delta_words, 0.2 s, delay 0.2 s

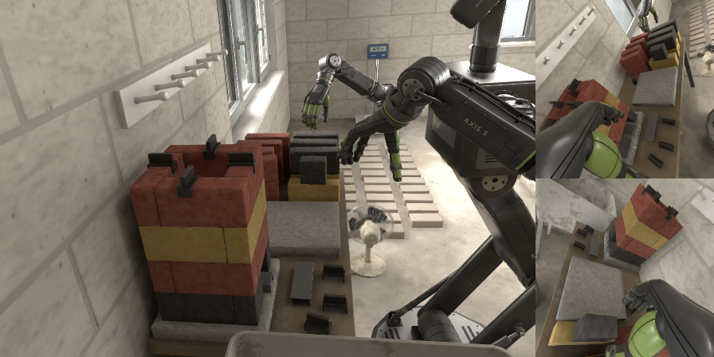R 160 477 1418, -1 100 -1, -59 -1 -81, 65, tips 15 7 125, 21 87 126, 4 87 125, -12 88 122, -27 90 109. L 197 356 751, -1 100 1, 55 1 -83, 96, tips 15 12 123, 21 -106 124, 4 -106 125, -13 -107 122, -28 -104 102. Base. Camera 813, -3 44 90, 100 7 0

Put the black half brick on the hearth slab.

R left 12 down 38 near 6 ccw 18 open 1t500500500i500501500m500500500r500501500l500500500 L right 0
